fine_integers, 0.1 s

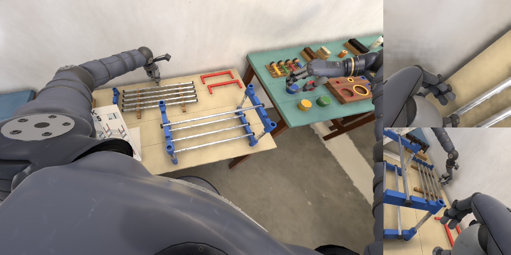R 640 -177 265, -4 34 -94, -11 93 34, 36, tips 15 21 124, 24 72 126, 6 72 125, -10 40 66, -21 39 60. L 594 482 59, -19 -13 -97, -80 -56 23, 21, tips 15 -29 124, 24 -65 125, 6 -65 125, -10 -40 66, -22 -40 60. Base. Head 25 63. Camera 108 27 684, 41 19 -89, 42 -91 0
63974,-17689,26480,1838,-30641,-5394,3619,1517,2070,12425,2395,7190,12568,592,7189,12479,-976,4014,6600,-2138,3950,5976,59432,48180,5883,25988,-13574,-1543,2059,1497,-2922,12424,2408,-6463,12530,627,-6499,12539,-992,-4003,6592,-2151,-3956,5957,0,0,0,4371,11000

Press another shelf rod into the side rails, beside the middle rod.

63961,-17721,26475,1841,-30640,-5401,3588,1484,2029,12428,2397,7181,12566,541,7185,12479,-981,4010,6586,-2080,3958,5899,59375,48143,5908,25989,-13598,-1541,2115,1475,-2899,12377,2380,-6512,12591,629,-6492,12542,-996,-3995,6590,-2129,-3959,5965,0,0,-2,4367,11000
